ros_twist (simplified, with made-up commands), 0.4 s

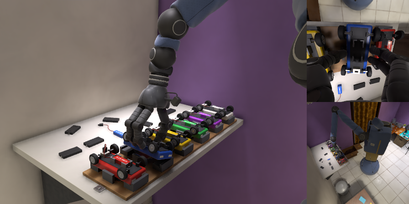R 343 -607 869, 15 24 -96, 68 68 28, 59, tips 0 -41 168, 15 40 169, -15 40 169. Base. Camera 356 109 1231, -4 -95 -31, -100 3 3

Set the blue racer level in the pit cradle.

twist: {linear: {x: 0.002, y: -0.006, z: 0.002}, angular: {x: -0.12, y: 0.07, z: 0.04}}
gripper: {position: 0.044}
thumb: {thumb_x: 0.000, thumb_y: 0.000, thumb_z: 0.000}
index: {index_x: 0.000, index_y: 0.000, index_z: 0.000}
middle: {middle_x: 0.000, middle_y: 0.000, middle_z: 0.000}
cmd_vel: {linear: {x: 0.000, y: 0.000}, angular: {z: 0.000}}
